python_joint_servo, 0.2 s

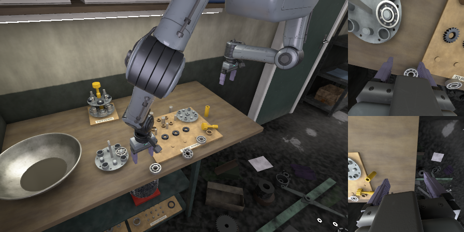R joints -19 -2 -5 108 69 -87 -65, 274 -281 1001, 0 0 -100, 0 -100 0, 94. L joints -33 50 -20 90 -23 -30 58, 156 426 878, 10 0 -100, -7 -100 0, 68. Torso joints 740. Base. Camera -345 695 1519, 60 -53 -60, -63 -77 4
right.servo_j([-0.332, -0.031, -0.086, 1.877, 1.203, -1.510, -1.131])
right.gripper.move(0.094)
left.servo_j([-0.579, 0.868, -0.349, 1.563, -0.410, -0.518, 1.010])
left.gripper.move(0.068)
torso.move(0.740)
base.move(0.000, 0.000, 0.000)

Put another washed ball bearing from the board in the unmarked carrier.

left.servo_j([-0.624, 0.890, -0.421, 1.590, -0.316, -0.494, 0.860])
